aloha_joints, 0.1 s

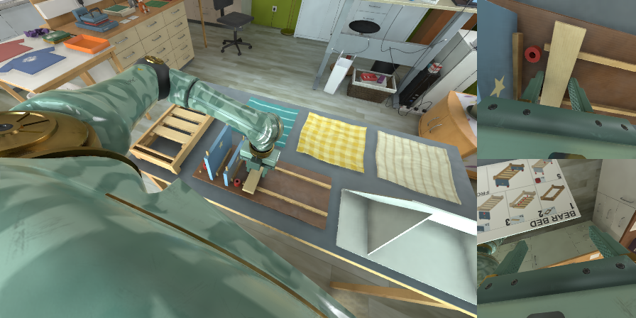R joints 141 38 -141 70 -111 130 -51, 478 -427 385, -20 -28 -94, 32 -93 20, 110. L joints 75 43 -99 115 95 -92 118, 369 170 31, 0 1 -100, 24 -97 -1, 45. Torso joints 420. Base. Head 37 56. Camera 97 43 544, 44 34 -83, 60 -80 0
[1.309, 0.748, -1.730, 2.015, 1.658, -1.605, 2.052, 0.41, 2.457, 0.669, -2.458, 1.224, -1.943, 2.269, -0.887, 1.00, 0.420, 0.000, 0.000, 0.000, 0.649, 0.981]

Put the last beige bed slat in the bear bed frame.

[1.308, 0.747, -1.730, 2.012, 1.658, -1.604, 2.050, 0.04, 2.456, 0.669, -2.458, 1.223, -1.943, 2.269, -0.887, 1.00, 0.420, 0.000, 0.000, 0.000, 0.649, 0.981]
